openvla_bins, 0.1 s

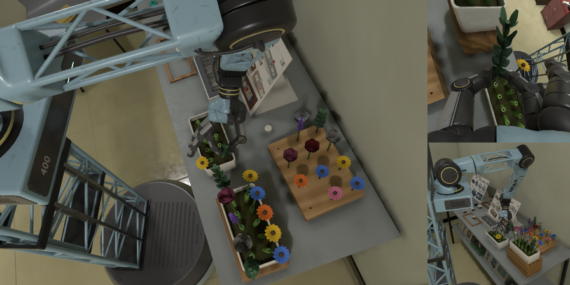R 31 23 1027, -7 90 43, -100 -6 -3, 0, tips 0 -14 175, 30 101 174, 0 9 177, -30 101 174. Camera 1094, -16 -42 -90

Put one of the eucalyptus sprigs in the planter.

128 128 131 128 128 128 0 128 128 128 128 128 128 128 128 128 128 128 128
